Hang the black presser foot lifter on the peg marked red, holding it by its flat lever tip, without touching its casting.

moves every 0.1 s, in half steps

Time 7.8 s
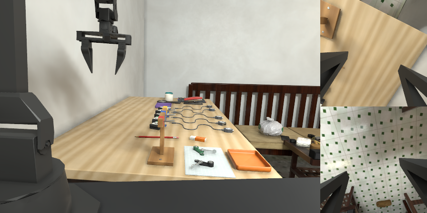C511 R679508418500600499400500493066 L458504412500600499400500493066

R499490502504500501500 L500486500506500500500
L512480495507508501500
L533472489510520503500
L565464482513540506500
L597456475518558507500
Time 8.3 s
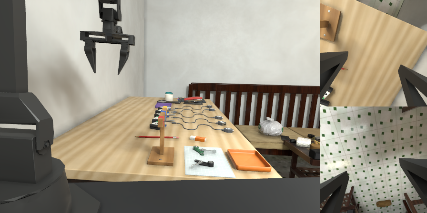C511 R679508418500600499400500493066 L460504411499600499400499498066

L622456470521578510500
L639462465521596512500
L647480465516608519500
L646504466511614525500
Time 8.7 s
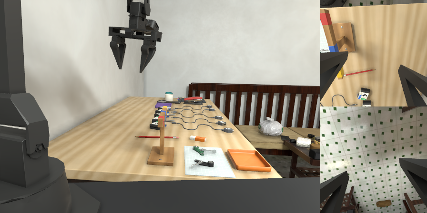C511 R679508418500600499400500493066 L481501407493599508412490546066

L639522465505614528500
L631540469503614531500
L624556468499612536500
L616566467496612539500
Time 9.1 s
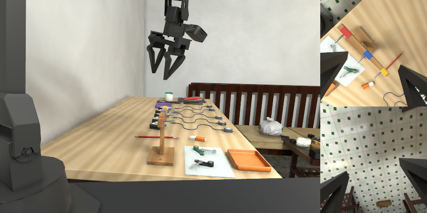C511 R679508418500600499400500493066 L502506402485598516457479588066

L610584469494604542500
L603598474489594541500
L587618477485572540500
L569634480480548536500
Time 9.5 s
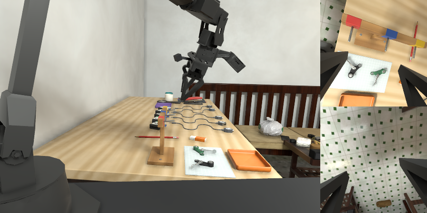C511 R679508418500600499400500493066 L516519398475595521507480598066

L547636485481526531500
L526630491482512527500
L508610496486504522500
L499586502489502517500
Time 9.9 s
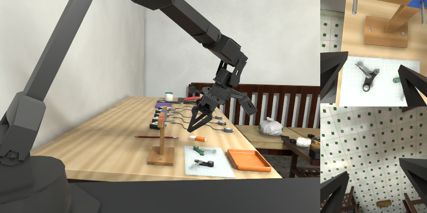C511 R679508418500600499400500493066 L522543395459590513525497597066

L498554506494500510500
L501526508
L502506510
hold
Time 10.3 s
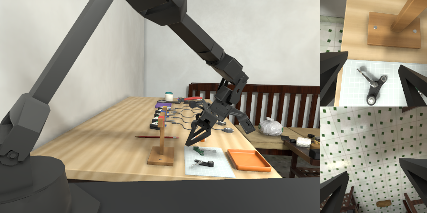C511 R679508418500600499400500493066 L521551394454588510525502597066

L505492510503500497460
L503504503502498494460
L500522494501494493460
L498544487503490490474
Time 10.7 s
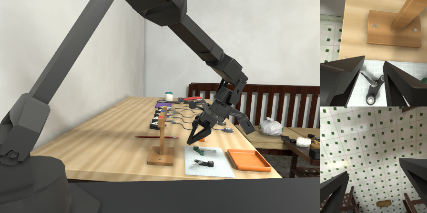C511 R679508418500600499400500493066 L521552394455589510524502597011

L494558485503488487500
L499560492503492487500
L506556500502494491500
L505546504
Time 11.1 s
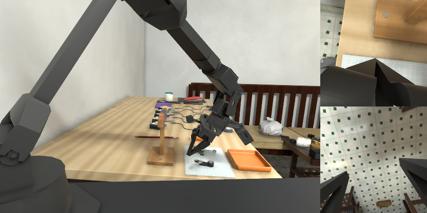C511 R679508418500600499400500493066 L521561392460591509519499598000

L500540506499496502500
L503526500499498502500
L510512495499500502500
L522500487
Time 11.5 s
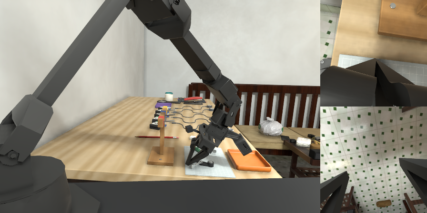C511 R679508418500600499400500493066 L520567392458590507518501598000

L531494479
L538492474
L546490473
L552490476
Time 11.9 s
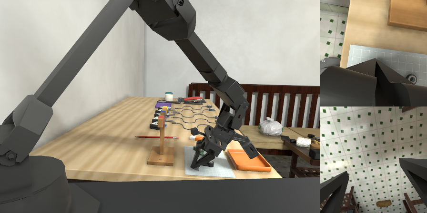C511 R679508418500600499400500493066 L524568388458590507519501598000

L556490480
L557492485
L558492494
L557492501
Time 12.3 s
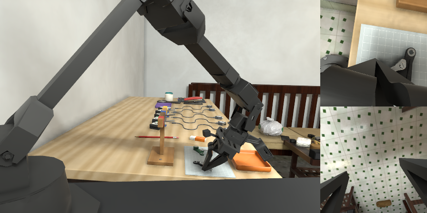C511 R679508418500600499400500493066 L532568385458590507519501598000

L558492509501502498500
L554492517
L547494524500502497500
L541494526
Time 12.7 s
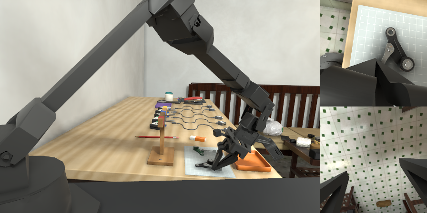C511 R679508418500600499400500493066 L538568386457590507519501598000

L532494524
L523494522
L516494524504502498500
L511480517505502497500
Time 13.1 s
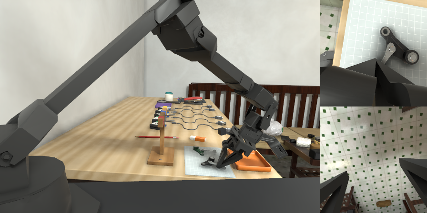C511 R679508418500600499400500493066 L542567389458590507520502598000

L509458511507502495500
L511440512506502492500
L517426517508500491522
L520430522508500491500
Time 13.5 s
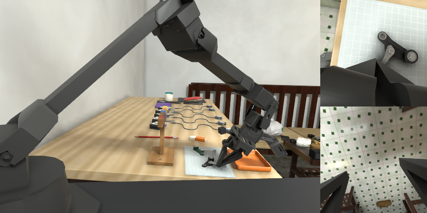C511 R679508418500600499400500493066 L542567390457590508520502598000

L521452525505500494500
L518468523503500497500
hold
hold
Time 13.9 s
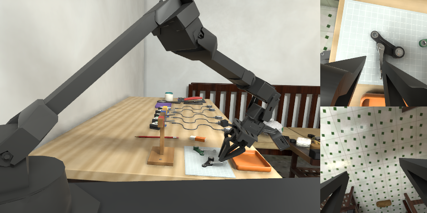C511 R679508418500600499400500493066 L543562392458590508521501598022

hold
L506488508503496497500
L515492510501484496500
L524498512500470494500
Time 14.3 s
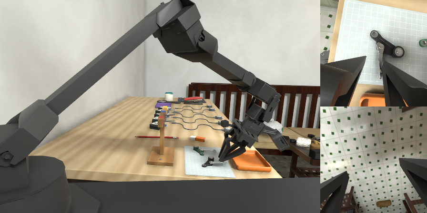C511 R679508418500600499400500493066 L544563392457590507519501598022

L527504515498462496500
L524506518498462496500
L520508517500470497500
L517506514500482497500
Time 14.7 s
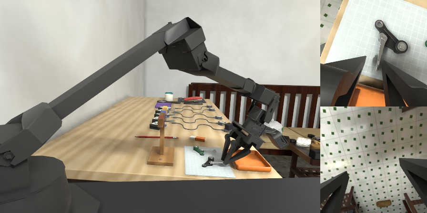C511 R679508418500600499400500493066 L547565394457590498500502600022

L512502510
hold
hold
hold
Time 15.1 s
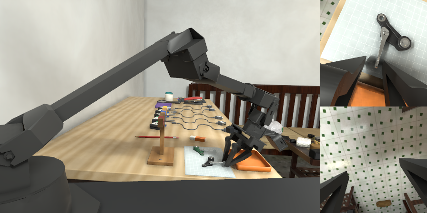C511 R679508418500600499400500493066 L548567394457590496497503600022

L505486510503498497493
L505486512503498497478
hold
L505486510503498497500
